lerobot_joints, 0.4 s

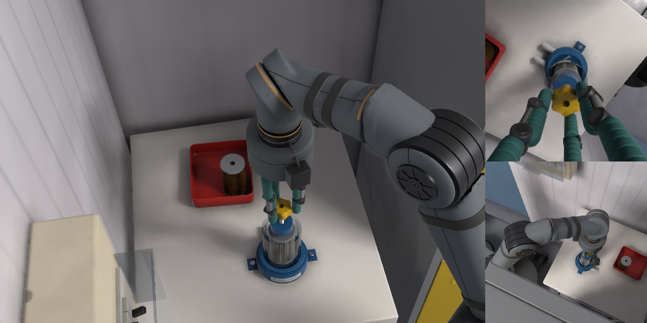R joints 10 -50 24 82 -26 89 -151, 506 218 195, 0 -1 -100, -25 -97 1, 35. Torso joints 793. Camera -72 317 1089, 61 -4 -79, -14 -99 -5
{"j1.pos": 9.6, "j2.pos": -49.8, "j3.pos": 23.5, "j4.pos": 82.1, "j5.pos": -26.3, "j6.pos": 88.7, "j7.pos": -151.4, "grip.pos": 27, "t1.pos": 793.1}

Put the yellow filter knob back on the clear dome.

{"j1.pos": 10.6, "j2.pos": -51.1, "j3.pos": 24.2, "j4.pos": 84.4, "j5.pos": -24.7, "j6.pos": 84.7, "j7.pos": -149.6, "grip.pos": 20, "t1.pos": 793.2}
